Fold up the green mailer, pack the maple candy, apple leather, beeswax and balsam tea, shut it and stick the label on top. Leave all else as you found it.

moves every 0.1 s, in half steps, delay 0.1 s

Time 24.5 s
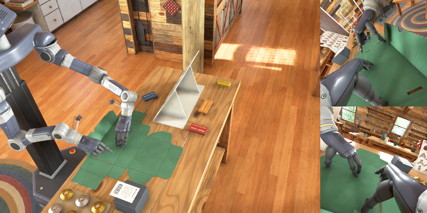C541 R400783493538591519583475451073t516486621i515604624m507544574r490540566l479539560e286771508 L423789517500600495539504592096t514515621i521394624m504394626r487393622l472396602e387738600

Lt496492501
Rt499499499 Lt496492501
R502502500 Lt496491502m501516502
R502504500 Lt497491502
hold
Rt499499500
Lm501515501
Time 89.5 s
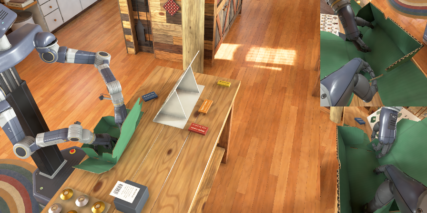C541 R402789499503600500589498546096t516489622i524606624m506606625r490540566l478539559e306762486 L427783535533592521520472594027t517463609i519448608m504394625r488403621l476422606e393726621

L486520506
L490522504
Rm497490503 L494522502
L498520502
Rm497490503 L498520504m500499500r500495501l499494501
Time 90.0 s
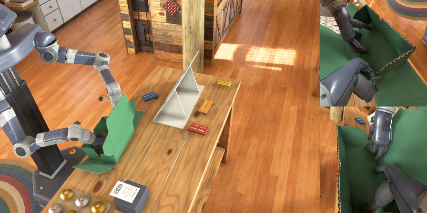C541 R402789499503600500589498546096t515489622i524606624m506607625r490540566l478539559e306762486 L425786535533593518521474594027t517463609i519449607m504395625r488403621l476422606e392729622

L500518504
Lm500497501r500495501l499494500
Lm501496501r499494500l499494500
Lm501495501
Rt502502500 Lm501494500l500496500
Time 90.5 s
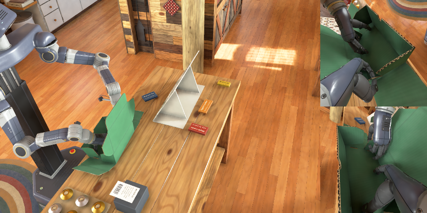C541 R402789499503600500589498546096t515489622i524606624m506607625r490540566l478539559e306762486 L425786535533593517521475595027t517463609i519449607m504395626r487394622l475412607e391729623

hold
hold
Rm497489503
hold
hold
hold
hold
Rt503502501
hold
hold
Rm497489503 L500518502508498502500
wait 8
Rt503502500m498489502
hold
R494518498
